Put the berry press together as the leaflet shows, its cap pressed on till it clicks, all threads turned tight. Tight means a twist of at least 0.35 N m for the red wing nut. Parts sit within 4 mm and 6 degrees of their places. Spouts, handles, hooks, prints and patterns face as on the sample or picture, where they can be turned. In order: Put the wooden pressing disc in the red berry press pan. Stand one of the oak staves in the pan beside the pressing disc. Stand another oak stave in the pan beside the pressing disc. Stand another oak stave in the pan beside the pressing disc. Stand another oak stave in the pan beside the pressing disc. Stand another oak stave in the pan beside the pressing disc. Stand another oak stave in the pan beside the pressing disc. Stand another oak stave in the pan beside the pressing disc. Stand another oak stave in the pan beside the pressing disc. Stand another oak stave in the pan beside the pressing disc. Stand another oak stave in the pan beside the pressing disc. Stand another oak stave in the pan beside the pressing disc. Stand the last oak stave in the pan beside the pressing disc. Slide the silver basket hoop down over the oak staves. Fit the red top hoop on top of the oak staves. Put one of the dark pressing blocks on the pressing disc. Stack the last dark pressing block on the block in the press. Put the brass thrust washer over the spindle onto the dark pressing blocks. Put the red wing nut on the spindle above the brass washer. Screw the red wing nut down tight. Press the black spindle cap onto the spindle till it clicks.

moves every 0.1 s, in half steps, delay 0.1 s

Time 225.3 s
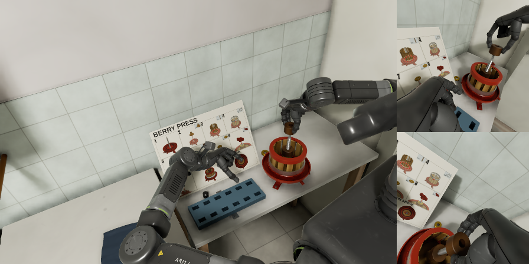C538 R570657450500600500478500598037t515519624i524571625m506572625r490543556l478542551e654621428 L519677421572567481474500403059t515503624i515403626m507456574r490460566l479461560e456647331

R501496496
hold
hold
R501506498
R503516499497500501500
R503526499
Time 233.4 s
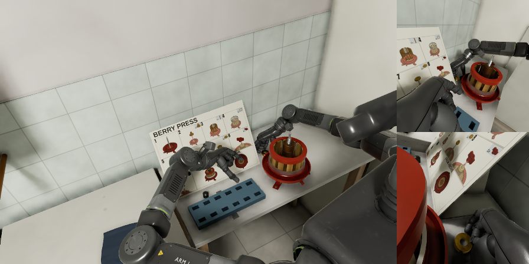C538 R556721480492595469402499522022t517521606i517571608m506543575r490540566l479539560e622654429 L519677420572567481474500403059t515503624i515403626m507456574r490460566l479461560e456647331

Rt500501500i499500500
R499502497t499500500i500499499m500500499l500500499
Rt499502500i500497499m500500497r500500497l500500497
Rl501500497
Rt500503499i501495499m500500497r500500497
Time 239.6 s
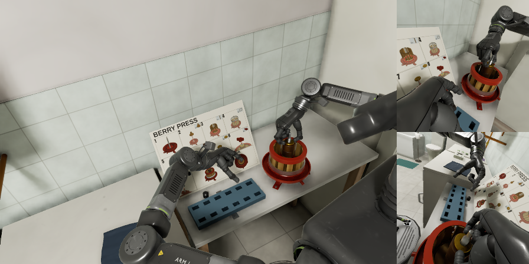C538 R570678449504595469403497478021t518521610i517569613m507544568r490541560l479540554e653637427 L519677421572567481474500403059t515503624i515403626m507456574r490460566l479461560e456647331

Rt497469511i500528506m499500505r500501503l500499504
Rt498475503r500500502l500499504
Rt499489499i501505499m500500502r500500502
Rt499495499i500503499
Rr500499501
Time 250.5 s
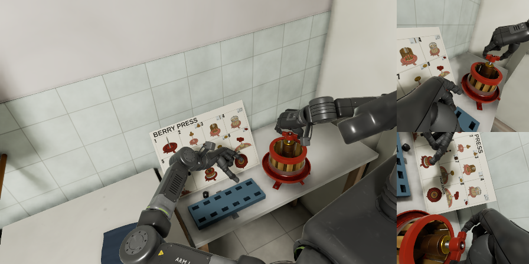C538 R569667450526590535420500560036t514510624i515577625m507545562r490543556l478542551e653632428 L519677421572567481474500403059t515503624i515403626m507456574r490460566l479461560e457647331

R498500499501542498500t503516499
R497500501501542498500
R497498501501542498500
R499498502500542500500
R500498500500534500500
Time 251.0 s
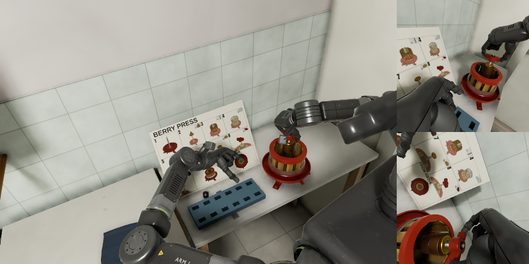C538 R569667450537590523447500585036t515510624i515577625m507545562r490543556l478542551e640635432 L519677421572567481474500403059t515503624i515403626m507456574r490460566l479461560e457647331

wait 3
Rt501508500i500492499
Rt500499500i500499500
Rt500499500i500501500
Rt500498500i500501500
Rt500498500i500502500
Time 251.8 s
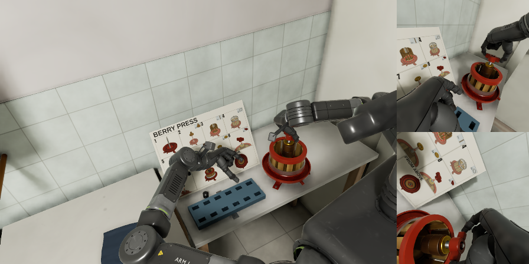C538 R569667450540590519457500590040t515508625i515579626m507545562r490543556l478542551e637635433 L519677421572567481474500403059t515503624i515403626m507456574r490460566l479461560e456647331

Rt500497500i500502500
Rt500493500i500511500m500499504r500498503l500498503
Rt500495500m500498507r500497504l500499503
Rt500499500i500507500m500499508r500498507l501498505
Rm500500507l501499503
R484498496499498504500r500500504
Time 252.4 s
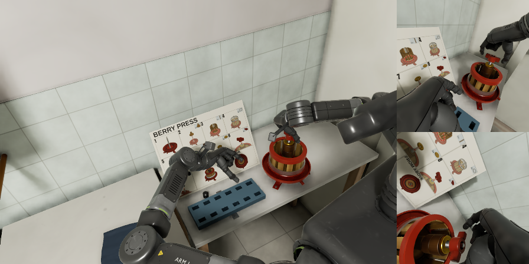C538 R569667450540590519457500590049t515503625i515590626m507544571r490540563l479540556e638635433 L519677421572567481474500403059t515503624i515403626m507456574r490460566l479461560e456647331

R455500494493490512500m499500503l500500502
R440500505489484519500r500500502
R446498529487482523500r500500502l500500502
R468496546487482523500l500500502
R489496553487482523500
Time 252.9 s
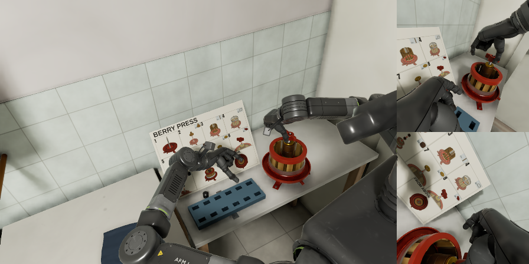C538 R557667455524596514446501584048t514504625i515590626m506544574r490540566l478540558e637637433 L518677421572567481474500403059t515503624i515403626m507456574r490460566l479461560e457647331

R509496550485482522500
R524496543485482522500l501499501
R536498529485482522500
R546498515485484522500
R550500497487484517500
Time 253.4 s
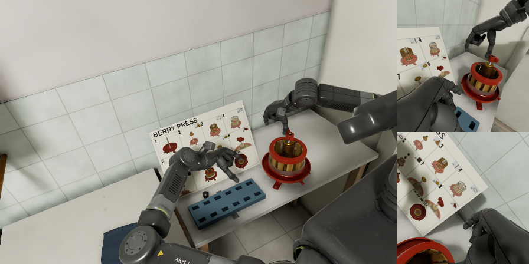C538 R562667464504600503434500575046t518506625i515590626m506544574r490540566l479539560e652636428 L518677420572567481474500403059t515503624i515403626m507456574r490460566l479461560e456647331

R547500477493482508500t496498499
R533500459497480501500t496497499
R514500445500482500500t497495499
R494500442500482500500
R475500446500482500500t501495500e494498504
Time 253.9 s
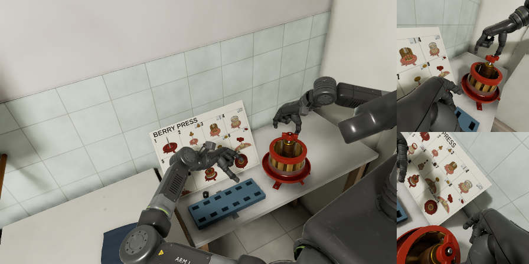C538 R568668455500600500423500564047t512505624i515590626m506544574r490540566l479539560e662635422 L519677421572567481474500403059t515503624i515403626m507456574r490460566l479461560e456647331

R460498457500482500500
R450498473500482500500t504497500
R448498491500482500500t505499500
R451498511500484500500t506501501
R462498526500484500500t505504501
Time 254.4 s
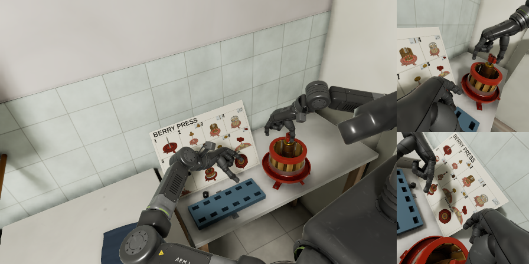C538 R557668450500600500414500551054t514498624i515590626m506544574r490540566l479539560e654637427 L519677421572567481474500403059t515503624i515403626m507456574r490460566l479461560e456647331

R478498537500482500500t503506501
R498498540502482501500t501508501
R518498539502484501500t498508500
R534500528502484501500t496506500
R546500513500482500500t494503500
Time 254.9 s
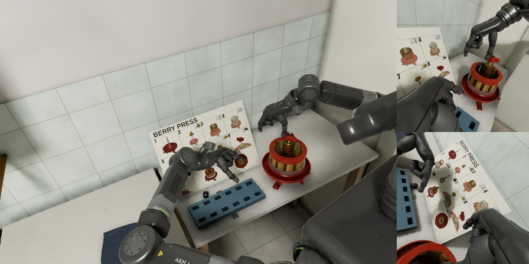C538 R557668459500600500407500537045t520507624i515590626m506544574r490540566l479539560e652637428 L518677420572567481474500403059t515503624i515403626m507456574r490460566l479461560e456647331

R550500493500482500500t494500500
R546500474500482500500t494497500
R535500458500482500500t496495499
R520502446500482500500t498494499
R500500442500482500500t501493499
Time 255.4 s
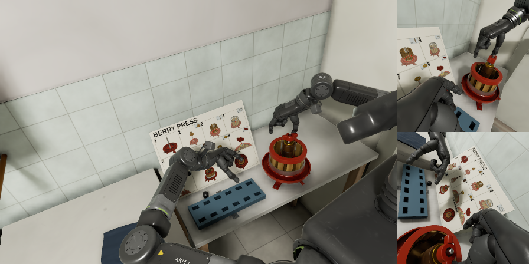C538 R566668453500600501403500522044t511508624i515590626m506544574r490540566l479539560e662635423 L519677421572567481474500403059t515503624i515403626m507456574r490460566l479461560e456647331

R481500444501482498500t503494500
R463498456498482499500t504496500
R453498472498482499500t505498501e460506521
R450498490500484500500t506501501
R454498508502484501500t505503501
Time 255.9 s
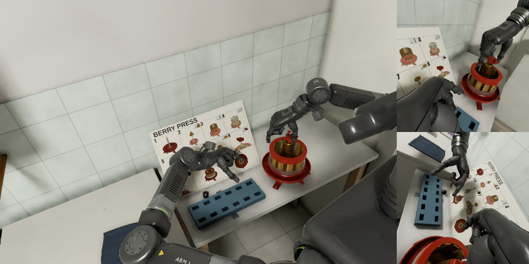C538 R558669444500600500400500507054t514497624i515590626m506544574r490540566l479539560e655637426 L519677421572567481474500403059t515503624i515403626m507456574r490460566l479461560e457647331

R465498525500482500500t504506501
R482498538500482500500t501508501
R500498540502482501500t497508500
R519500539502484501500t494506500
R537500527500482500500t493503500
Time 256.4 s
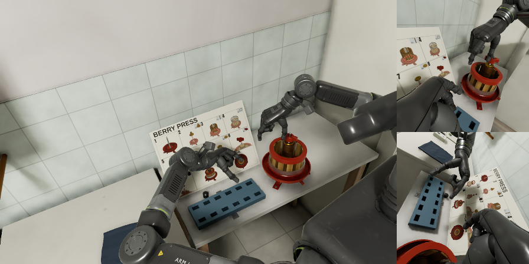C538 R554669452500600500400500491045t520507624i515590626m506544574r490540566l479539560e648638429 L518677420572567481474500403059t515503624i515403626m507456574r490460566l479461560e457647331

R549500512500482500500t493500500
R553500494500482500500t495497500
R552500477500482500500t497495499
R540500457500482500500t499493499
R522498446500482500500t501493499
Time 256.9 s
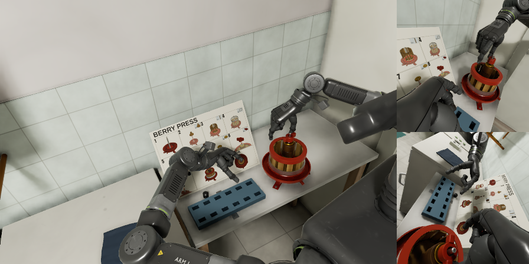C538 R565669450500600500403500476044t511508624i515590626m506544574r490540566l479539560e656638426 L519677421572567481474500403059t515503624i515403626m507456574r490460566l479461560e456647331

R502498443500482500500t503494500
R484498447500484500500t505496500
R467498456500484500500t506499501
R456500471500482500500t507501501
R452498491500482500500t505503501
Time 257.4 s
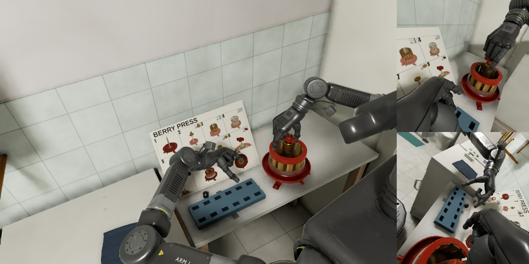C538 R562670439500600501408500461054t515498624i515590626m506544574r490540566l479539560e653639427 L519677421572567481474500403059t515503624i515403626m507456574r490460566l479461560e456647331

R456498509500482500500t503506501e444502524
R467498526500484500500t500508501
R482498538500482500500t497507501
R503500544500482500500t495505500
R522500543502482501500
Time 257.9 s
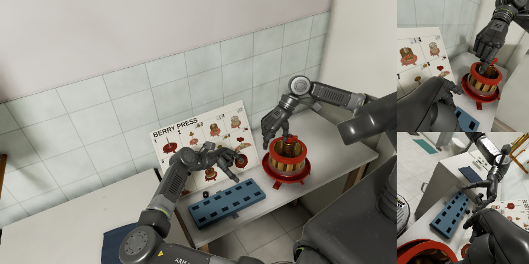C538 R555670445500600500415500447045t521507625i515590626m506544574r490540566l479539560e642640431 L518677420572567481474500403059t515503624i515403626m507456574r490460566l479461560e456647331

R540500530502482501500t494500499
R550498515500482500500t495497499
R555500495500482500500t497494500
R552500477500484500500t500493500
R541500460501484498500t502493500
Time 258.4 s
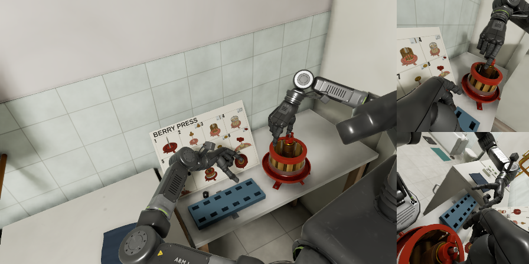C538 R566670448499600500424500435045t512507624i515590626m506544574r490540566l479539560e647639429 L518677421572567481474500403059t515503624i515403626m507456574r490460566l479461560e456647331

R524498447500482500500t503494500
R505500446500486500500t504497500
R488498453t505499500
R475498465t505502500
R470498476t504504500
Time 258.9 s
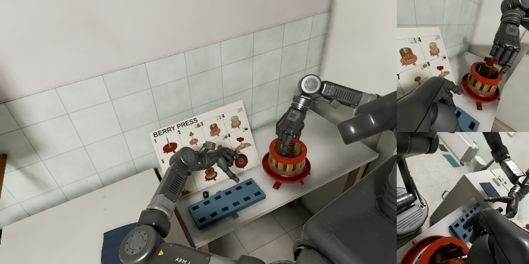C538 R567671437500600501430500428054t516498624i515590626m506544574r490540566l479539560e650640428 L519677421572567481474500403059t515503624i515403626m507456574r490460566l479461560e456647331

R471498485t503506501
R473498492t501506501
R478498496500498500500t500506501
R484498498t498506500
R490498498t497505500
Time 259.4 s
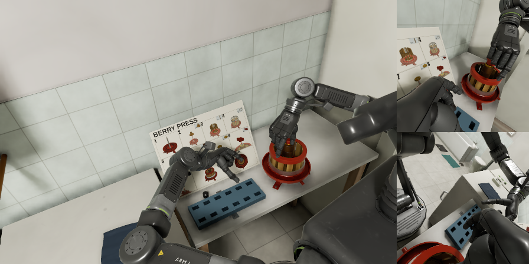C538 R562671435500600500431500428049t520503624i515590626m506544574r490540566l479539560e645641430 L519677421572567481474500403059t515503624i515403626m507456574r490460566l479461560e456647331

Rt497505500
R498496499t497503500
Rt497503500
hold
R499498497t496501500
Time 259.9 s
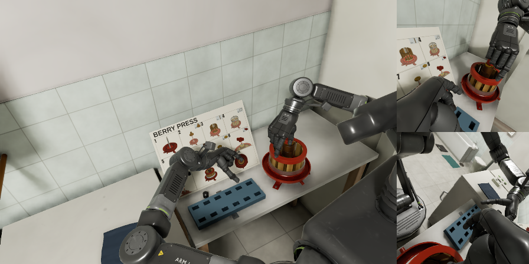C538 R561671436500600500431500428046t518506624i515590626m506544574r490540566l479539560e645641430 L519677421572567481474500403059t515503624i515403626m507456574r490460566l479461560e456647331

R513498494e518488496
R533498491t497500500e534490489
R548496499e542490486
R551498513t500498500
R543498533
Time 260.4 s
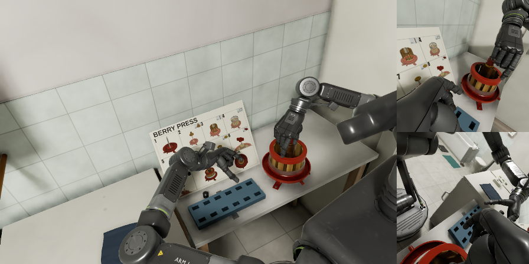C538 R569671436500600500431500428046t515506624i515590626m506544574r490540566l479539560e652639427 L519677420572567481474500403059t515503624i515403626m507456574r490460566l479461560e456647331

R531498548
R508500559
R485498556
R481498540
hold
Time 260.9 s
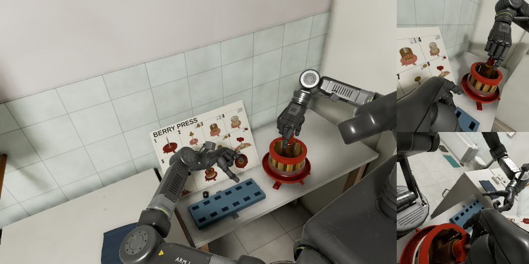C538 R570671449499600500431499428047t515505624i515590626m506544574r490540566l479539560e647639429 L519677421572567481474500403059t515503624i515403626m507456574r490460566l479461560e456647331

hold
hold
hold
R499498497500498500500
R499496497500494500500
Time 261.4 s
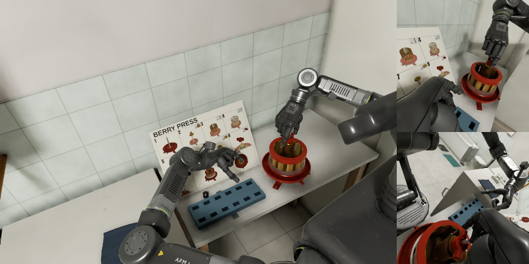C538 R571671450500600500431500428047t515505624i515590626m506544574r490540566l479539560e647639429 L519677421572567481474500403059t515503624i515403626m507456574r490460566l479461560e456647331

R499494497500488500500
R500494496501484498500t500502500i500499500
R500494496501486498500t500505500i500497500
R500496496500490500500
Rt500504500i500497500
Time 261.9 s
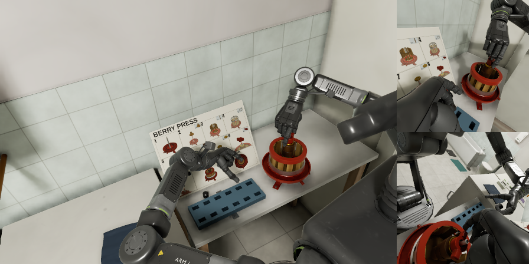C538 R571670450500600500439500421042t515508624i515587626m506544574r490540566l479539560e644639430 L519677421572567481474500403059t515503624i515403626m507456574r490460566l479461560e456647331

Rt500504500i500497500
Rt500504500i500497500
Rt500504500i500496500
Rt500498500i500496500
Rt500498500i500496500
Ri500496500
Rt501516498i502486498m500500499r500500499l500500499
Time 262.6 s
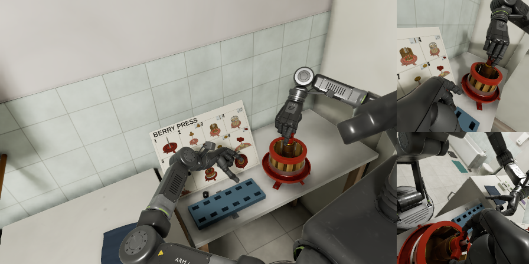C538 R571670449500600500440500420038t515510624i515581626m506544574r490540566l479539560e644639430 L519677421572567481474500403059t515503624i515403626m507456574r490460566l479461560e456647331

Rt502533494i503470493m501500497r500500497l500500497
Rt504544487i506458486l501500497
Ri505459486m500500497r500500497
Rt504545485i508457484m500500497r500500497l501501497
Rt503545485m500500497
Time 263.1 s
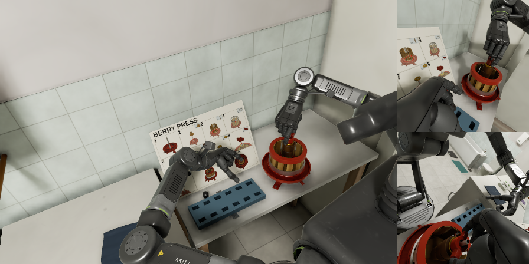C538 R570670450500600500439500420032t514514624i518580626m506544570r490540562l479539556e644639430 L519677421572567481474500403059t515503624i515403626m507456574r490460566l479461560e456647331

R500498496500520500500i503456484m500500497r500500497l500500498
R499498497500558500500t505544485m500500497r500500497l500500498
R499498497500588500500e575488470
R499498497500598500500m500500497r500501497l500501498
R499498497500590500500
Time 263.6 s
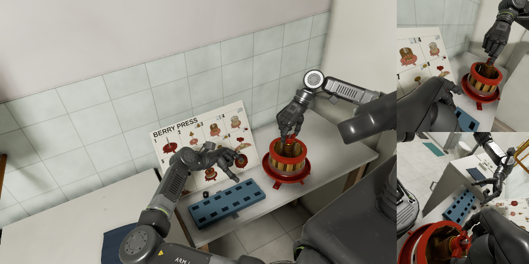C538 R571670449501600500409501460032t514515624i515580625m506544565r490540558l479540553e656637425 L519677421572567481474500403059t515503624i515403626m507456574r490460566l479461560e456647331

R499496497500578500500
R499496497502566501500i506455484m500501498r499501499l500501499
R499496497502560501500
R499496497499560502500
R501496498499560502500r500502499
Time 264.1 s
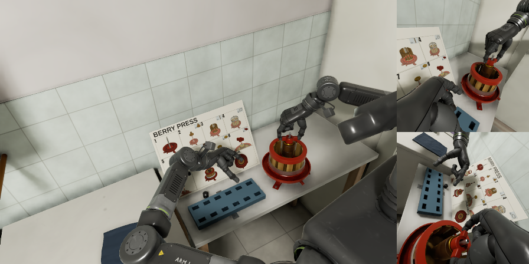C538 R570670449500600500402500518033t515515624i514580625m506545563r490541556l478541551e666634420 L519677421572567481474500403059t515503624i515403626m507456574r490460566l479461560e456647331

R501496498500562500500
R501496498500562500500
R501496498500560500500
R500496500500560500500
R500496500500562500500t509543486
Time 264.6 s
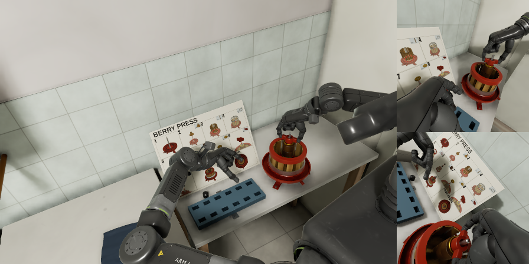C538 R570671449500600499423500564032t509516624i516580625m506545563r490543556l478541551e666634420 L518677420572567481474500403059t515503624i515403626m507456574r490460566l479461560e456647331

R502496501501564498500e471506519
R501498498500490500500t515543486
Rt518542486i503456485
Rt518543485i504456484l500501500
hold
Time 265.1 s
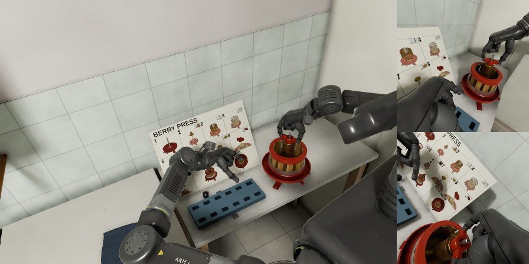C538 R570671449499600500427500568032t513515624i516580625m506545563r490543556l478542551e666634420 L519677421572567481474500403059t515503624i515403626m507456574r490460566l479461560e456647331

hold
R496498494500512500500
R498498495500520500500
R498498495500516500500
R498498495
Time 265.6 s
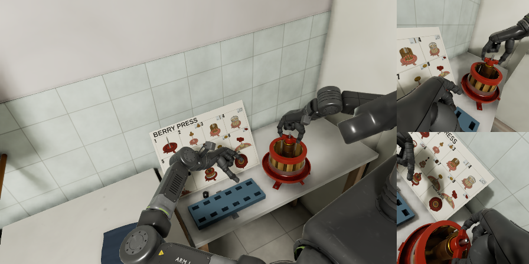C538 R570671449500600500432500573032t511515624i518580625m506545563r490543556l478542551e665634421 L519677421572567481474500403059t515503624i515403626m507456574r490460566l479461560e456647331

R498498495500504500500t515543485
hold
hold
R498498495498494499500t509523496i500476495
R498498495500486500500t499500500i500499500
R498498495500488500500t500499500i500501500
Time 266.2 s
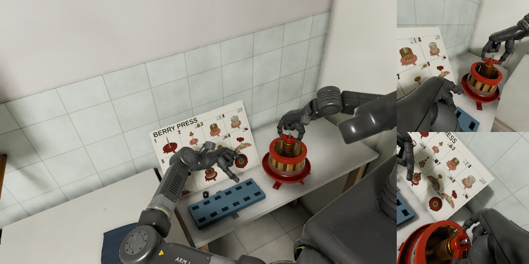C538 R570670449500600500429500570034t511514624i518580625m506545563r490543556l478542551e665634421 L519677421572567481474500403059t515503624i515403626m507456574r490460566l479461560e456647331

Rt500499500i501502500
Rt500499500i501501500
Rt500498499i500502500
Rt502491499i499508500m500499504r500498504l501498502
Rt503490500i498511500m500499506r500499503l500499503
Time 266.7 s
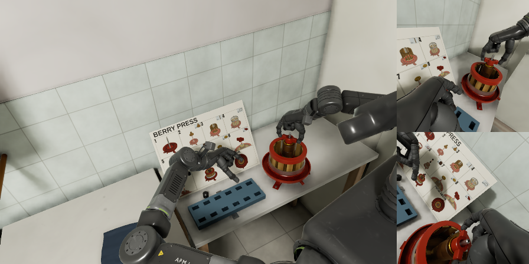C538 R570671449500600500427500569040t511510623i518586626m506544563r490543557l478542551e665634421 L519677421572567481474500403059t515503624i515403626m507456574r490460566l479461560e456647331

Rt504493501i498507500m500500506r500498507l501498505
Rt503498501i498501500m500500506r500500504l500499503
Ri499497500m500500506r500500504
Rt501501500i499497500r500500502l500500502
Rr500500502
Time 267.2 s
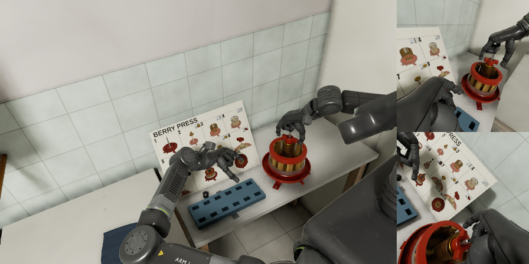C538 R570671449500600499427500569049t515503624i516590626m506544573r490541563l478540556e665634421 L519677421572567481474500403059t515503624i515403626m507456574r490460566l479461560e456647331

R499492497r500500502 L496498499502502501500t500494500i500505500
R500480496l500500502 L490498498503506503500t500489500i500510500
R509468504500498500500r500499501 L478498500508512507500t500488500i500511500
R527460514r500499501 L464496504513518511500t500489500i500510500
R551466530500496500500l501499501 L457500507516524515500t500489500i500511500
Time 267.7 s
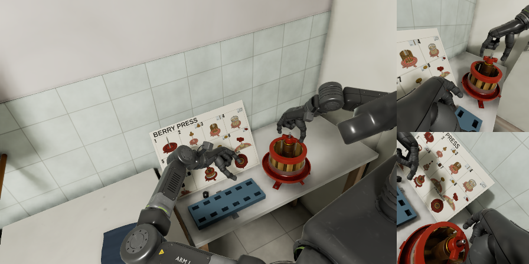C538 R572666451500600499427500568048t515504624i515590626m506544574r490541566l478540559e667632420 L514677421567571479467504406040t515491624i515415626m507456574r490460566l479461560e457647333

R572482542500496500500 L454504508517530517500t500490500i500511500
R587496554500494500500 L455508507519532518500t500499500i500501500
R590500555500494500500 L456512505520532520500t501494499i501506499m500500498r500499499l500499498
R589498555502494501500 L458518504520530520500t500499500i500503500m499500500r499500500l500499500
R588498555503496499500 L462520505521532518500t500497500i500504500
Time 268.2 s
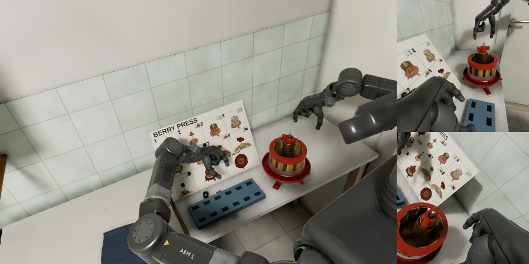C538 R593664463499600499424500565048t515504624i515590626m506544574r490540566l479539560e679626410 L503680423549584476442511419025t515481624i515426625m506456573r490460565l479461559e461645340

R590498555501494498500 L464526504519532518500t500497500i500504500
R588498555500494500500 L469528503518532520500t501491498i501510498m500500498r500499498l500500498
R585498553502494501500 L470532501520530520500t500499500i499500500m501500500r501500500l500501500
R577498546 L472534500521530518500i499497500m500500501
R561498536501496498500 L475540499521532518500r500500501
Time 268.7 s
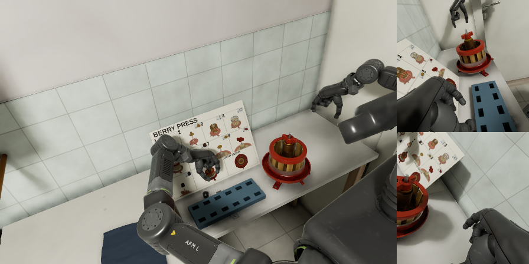C538 R615664478499600500421500561048t515504624i515590626m506544574r490540566l479539560e684622404 L494689425528594481421512440020t515478624i515428625m506457574r490460566l478461559e465644345

R542498524 L478542500520532520500
R523498513 L481546499520532520500e513500516
L481548499520532520500e512502513
L485548499519530518500e513506511
L488548498517528517500
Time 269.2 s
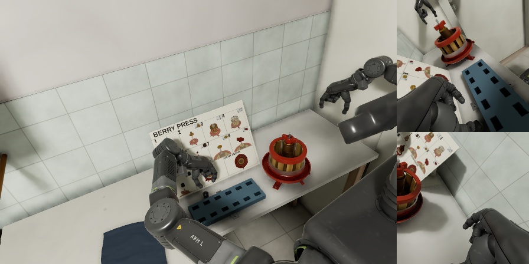C538 R621664481500600500420500560048t515504624i515590626m506544574r490540566l479539560e684622404 L488701426508599492406505466023t515479624i515427625m506457574r490460566l478461560e469645349

L491540496514522514500
L495528496511516511500
L497516497507510505500
hold
hold
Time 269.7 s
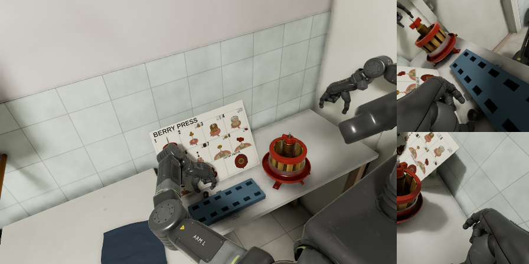C538 R621664481500600500420500560048t515504624i515590626m506544574r490540566l479539560e684622404 L487708426500600500402500478023t515479624i515427625m506457574r490460566l478461560e470648349

hold
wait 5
L499504497
L498512499
L500524500499500502500
L498530499t500496500i500502500
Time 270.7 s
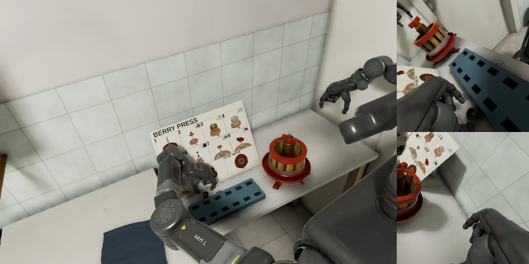C538 R621664481500600500420500560048t515504624i515590626m506544574r490540566l479539560e684622404 L487710426500600500402500478023t515479624i515427625m506457574r490460566l478461560e472648350

L499528497t500494500i500504500
L499520497
R497496497 L499510497502500501500t500495500i500504500
Lt500496500i500504500
Lt500496500i500504500
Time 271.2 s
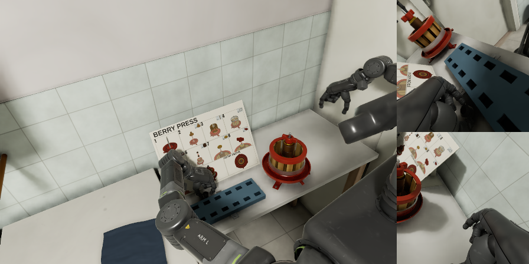C538 R620664481500600500420500560048t515504624i515590626m506544574r490540566l479539560e684622404 L486715426499600500402499478013t515472624i515431625m506457574r490460566l478461560e473650351

Lt500496500i500504500
Lt500496500i500504500
Lt500501500i500501500
Lt500496499i501505499m500500499l501500499
Lt500491497i501509497m500500497r500500497l501499498
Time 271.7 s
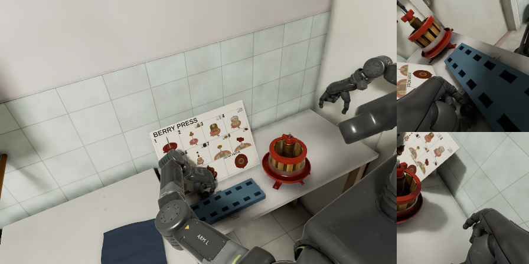C538 R620664481500600500420500560048t515504624i515590626m506544574r490540566l479539560e684622404 L486715426499600500402499478010t515470625i515434625m506457574r490460566l479461560e473650351

Lt501487496i501512496l501500497
Li501511497m500500497r500500497l501500497
Lt501487496i501512497m500500497r500500497l501500497
Li502512497m500500497r500500497
Lm500500497r500500497l500500498
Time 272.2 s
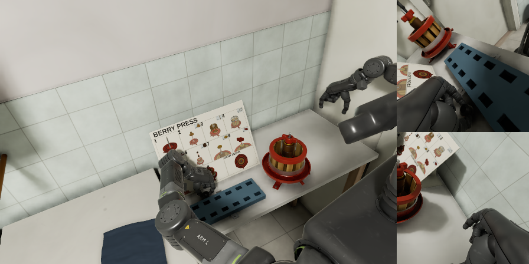C538 R620664481500600500420500560048t515504624i515590626m506544574r490540566l479539560e684622404 L486715426499600500402499478007t515468624i515435625m506456569r490460561l479461555e473650351

L501490498i502513496m500500497r500500497l500500498
L501478498m500500497l500500498
L506454500500496500500m500500497r500499498l500499498
L518428503500492500500
L530406505500486500500m500499498r500499498l500499499e468462484
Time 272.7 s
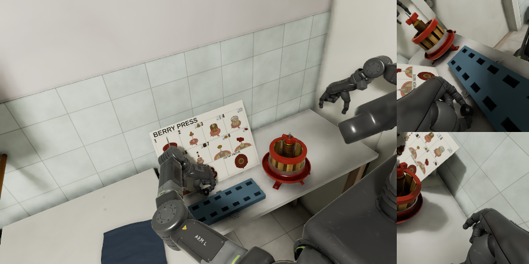C538 R620664481500600500420500560048t515504624i515590626m506544574r490540566l479539560e684622404 L488707427499600500403499475007t515468624i515435625m506456565r490459558l479460552e470648349

L538396508501482498500e469456486
L541388509501480498500
L543390510500482500500m500499499r499498499l500499499
L547392511500482500500
L555398512501480498500
